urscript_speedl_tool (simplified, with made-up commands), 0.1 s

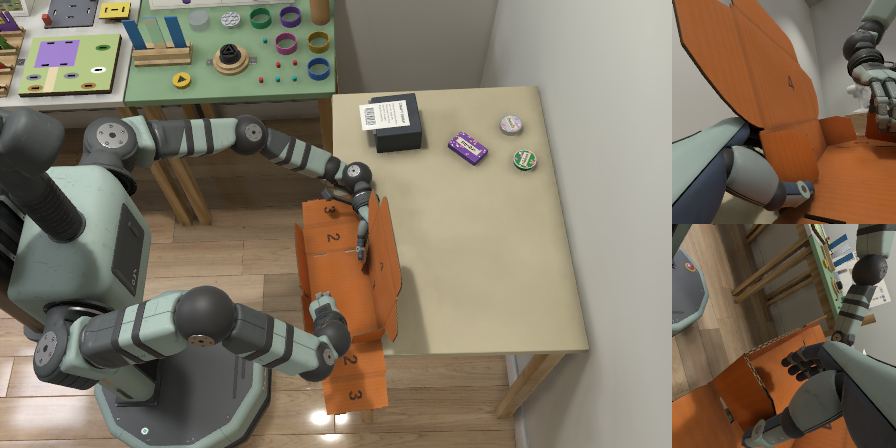R -86 1309 456, 18 98 5, -39 3 92, 75, tips 12 -5 104, 18 83 105, 3 83 105, -10 84 102. L 2 1328 618, -19 49 -85, -67 58 47, 34, tips 14 -15 105, 17 -63 106, 4 -62 105, -10 -57 102. Base. Camera 2155, -5 88 47, 100 5 0

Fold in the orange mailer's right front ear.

right: speedl(in_tool([0.000, 0.000, 0.000, 0.00, 0.00, 0.00]), a=5)
right: rq_move(19)
right: set_thumb([0.000, 0.000, 0.000])
right: set_index([0.000, 0.000, 0.000])
right: set_middle([0.000, 0.000, 0.000])
right: set_ring([0.000, 0.000, 0.000])
left: speedl(in_tool([0.000, 0.000, 0.000, 0.00, 0.00, 0.00]), a=5)
left: rq_move(149)
left: set_thumb([0.000, 0.000, 0.000])
left: set_index([0.000, 0.000, 0.000])
left: set_middle([0.000, 0.000, 0.000])
left: set_ring([0.000, 0.000, 0.000])
set_base([0.000, 0.000, 0.00])
